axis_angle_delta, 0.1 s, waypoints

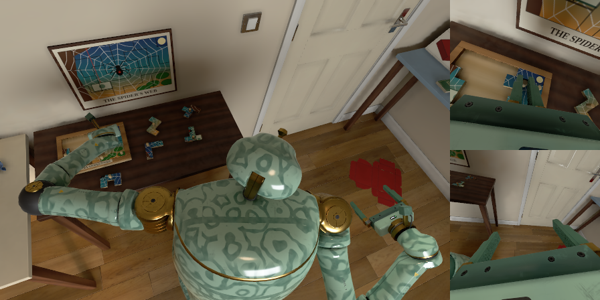R 179 -445 250, 89 17 -43, 36 -85 40, 110. L 520 542 81, 64 35 -69, 48 -88 0, 11. Base. Camera -129 121 1035, 51 -9 -85, -1 -100 9

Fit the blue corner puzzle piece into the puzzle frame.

right position: 0.1 0.0 0.0; rotation: -0.16 -0.94 -0.31 0.2
left position: 0.3 1.1 -1.0; rotation: 0.04 -0.13 -0.99 3.2; gripper: 0.0
base: 0.0 0.0 0.0
